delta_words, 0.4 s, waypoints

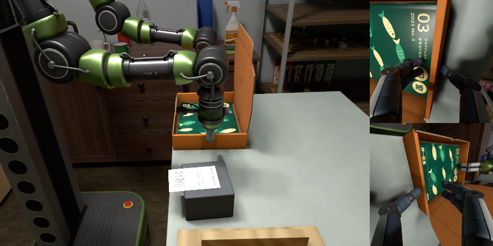R 53 423 708, 1 71 70, 1 -70 71, 40, tips 0 -29 146, 12 28 147, -12 28 147. L 62 498 1018, -1 96 -28, 2 28 96, 32, tips 0 25 146, 12 -24 147, -12 -24 147. Base. Camera 526, -2 51 86, 100 4 0

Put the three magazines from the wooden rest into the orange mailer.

R right 2 up 20 tipaway 1 cw 2 tipleft 1 open 1t500500500i500500500m500500500 L right 2 up 53 tipnear 1 ccw 2 tipright 1 open 1t500502499i500499500m500498500
